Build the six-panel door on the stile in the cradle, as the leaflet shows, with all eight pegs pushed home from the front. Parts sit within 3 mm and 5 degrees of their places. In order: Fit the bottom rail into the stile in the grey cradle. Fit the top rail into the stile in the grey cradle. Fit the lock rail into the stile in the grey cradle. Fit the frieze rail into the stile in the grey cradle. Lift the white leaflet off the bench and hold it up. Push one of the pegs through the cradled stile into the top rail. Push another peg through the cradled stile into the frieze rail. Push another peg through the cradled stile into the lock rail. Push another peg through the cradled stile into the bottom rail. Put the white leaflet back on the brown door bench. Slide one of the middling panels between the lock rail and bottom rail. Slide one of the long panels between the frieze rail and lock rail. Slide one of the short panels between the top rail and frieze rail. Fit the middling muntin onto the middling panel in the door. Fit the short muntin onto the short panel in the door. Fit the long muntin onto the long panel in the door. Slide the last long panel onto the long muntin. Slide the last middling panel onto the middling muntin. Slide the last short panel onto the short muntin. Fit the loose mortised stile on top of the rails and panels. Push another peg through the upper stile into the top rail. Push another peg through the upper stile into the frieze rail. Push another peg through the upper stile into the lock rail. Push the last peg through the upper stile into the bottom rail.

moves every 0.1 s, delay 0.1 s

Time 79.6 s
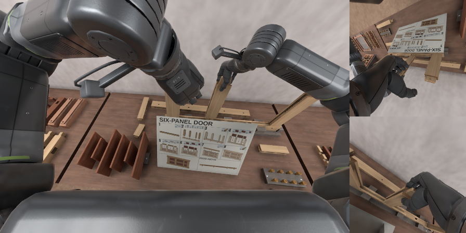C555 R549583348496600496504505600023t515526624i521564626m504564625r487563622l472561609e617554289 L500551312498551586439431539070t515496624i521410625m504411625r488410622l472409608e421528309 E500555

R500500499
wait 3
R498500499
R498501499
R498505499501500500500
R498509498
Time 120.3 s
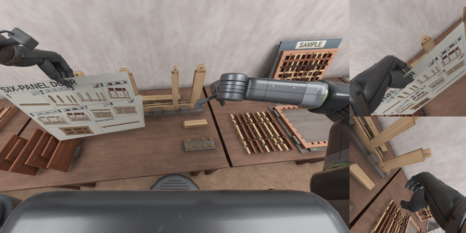C555 R551598342545588513474498597040t515519624i521574626m504575626r488575621l472577609e613552294 L406565329500600500503499400000t516460625i525446625m502449625r487451622l473451609e364549247 E500555

hold
R502501500
L501500499i500514494m499508496l501500500
hold
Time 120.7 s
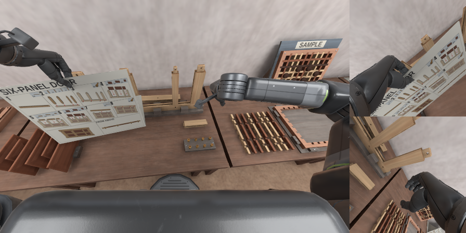C555 R551598342545588513474498597040t515519624i521574626m504575626r488575621l472577609e613552294 L406565329500600500503500400000t515460625i519446625m506449626r487451621l472451609e364549247 E500555

hold
R501500500 Lm501510495
hold
Rt500499500i500502500m500499499
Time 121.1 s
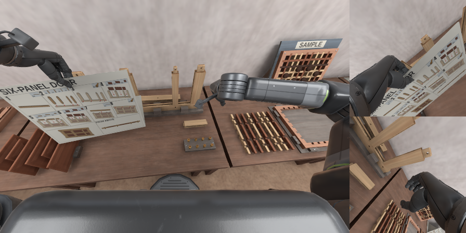C555 R551598343545588513474498597040t515519624i521574626m504575626r488575621l472577609e613552294 L406565329501600500503500400000t515459624i519446625m505449626r487451621l473450609e364549247 E500555

Rt500493501i499510501m500490495r500495498l500499500 Lm499509495
Rt500482501i497520501m501478479r501478487l503485496 L501499500
Rt500474499i495526498m502472461r502467467l506467481
Rt500476498i495520497m502481458r502473454l506467463 Lm501510494
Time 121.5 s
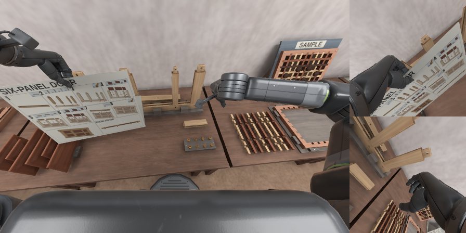C555 R552598343545588513474498597051t515507626i519590627m505556611r488558613l474566607e613552294 L407565329500600500503500400000t515459624i519446625m503449626r487451621l473450609e364549247 E500555

Ri497511497m501492476r501490462l505481459
Rm500499489r501499483l501495472
Rm500500496r500500497l500499490
Rr500500498l500500498
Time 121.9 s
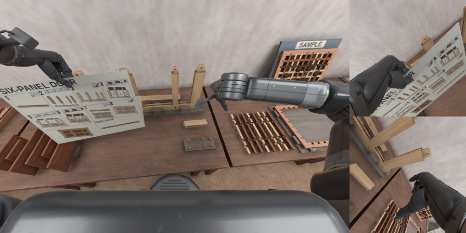C555 R552598343545588513474498597072t515488623i515605624m506543576r490540570l479538563e613552294 L407565329500600500503500400000t515459624i519446625m503449626r487451621l473450609e364549247 E500555

R499502499t500506502i500494502r500500496l500501497
R488512497501494496500t500512502i500487502l500501497
R473526495501488493500t500515501i500483501
R463535490501484491500t500511500i500488500
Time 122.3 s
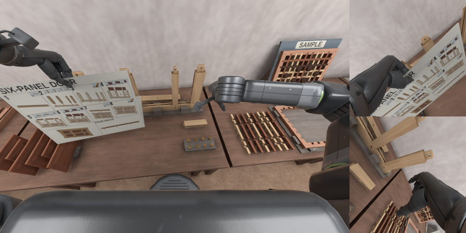C555 R548601342547587516469498595058t515497625i515595626m506543575r490540566l479539560e612552295 L407565329500600500503500400000t515459624i519446625m503449626r487451621l473450609e364549247 E500555

R461537485502483491500t500508499i500490500
R463536478503482492500t500510500i500488500e471518518
R466536473503482493500t500512500i500488500
R469536467504482493500t500511500i500488500
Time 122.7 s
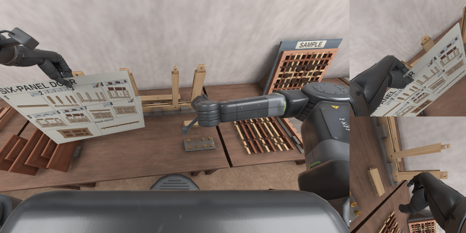C555 R533615336551580531447501585037t515510625i515579625m506543575r490540566l479539560e601560303 L407565329500600500503500400000t515459624i519446625m503449626r487451621l473450609e364549247 E500555

R472535463504483494500t500509500i500495500
R475534460505483495500t500509500i500495500e474527506
R479535460505483496500t501500500i500496500e475527503
R487538471504487498500t501508498i501487497m500500498r500501498l500500499e482526498
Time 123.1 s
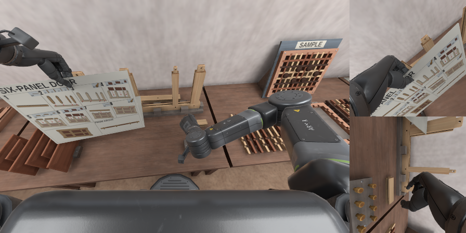C555 R522629321548573549428501570021t515522625i515571626m506543575r490540566l479539560e589571307 L407565329500600500503500400000t515459624i519446625m503449626r487451621l473450609e364549247 E500555

R495541485503493499500t500503500i500497500m500501500r500501500l501500500e490524495
R500530495t500507499i500495499m500501500e496516495
R501514499t499498500i499504501r500500501l500500501e499506498
Rt500500501 Lt498474488m502510494r501504498
